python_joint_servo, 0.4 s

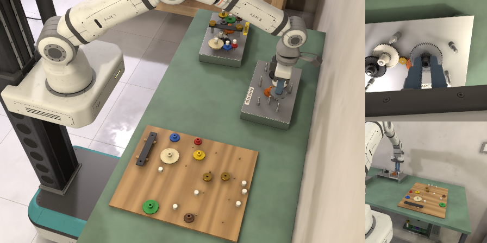R joints -15 53 66 0 60 15, 720 178 948, 0 0 -100, 0 -100 0, 12. Torso joints 545. Base. Camera 714 -822 1893, -20 62 -76, 95 31 0
arm.servo_j([-0.262, 0.932, 1.158, 0.004, 1.049, 0.264])
arm.gripper.move(0.012)
torso.move(0.545)
base.move(0.000, 0.000, 0.000)

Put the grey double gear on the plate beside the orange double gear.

arm.servo_j([-0.262, 0.937, 1.161, 0.004, 1.041, 0.264])
arm.gripper.move(0.000)
